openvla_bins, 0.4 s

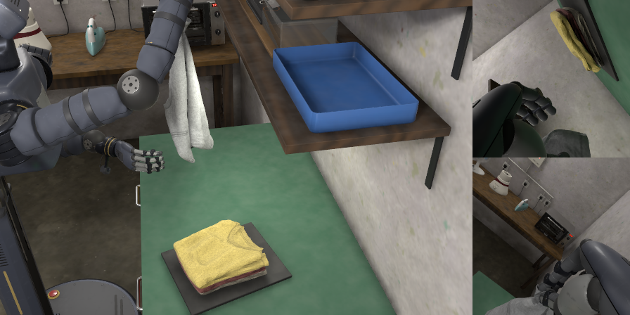R -169 -398 1355, -7 62 78, -28 -76 59, 0, tips 14 37 125, 21 49 125, 7 50 126, -13 47 122, -28 49 109. L -242 6 1553, 97 -6 22, -22 -54 81, 52, tips 15 -13 124, 21 -81 125, 4 -81 125, -13 -81 122, -28 -83 109. Base. Camera 1856, -2 -83 -56

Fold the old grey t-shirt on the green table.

135 128 128 129 162 152 0 128 128 128 128 128 128 128 128 128 128 128 128 128 128 128 127 128 128 118 129 127 139 128 128 128 128 128 128 128 128 128 128 128 128 128 128 128 128 128 128
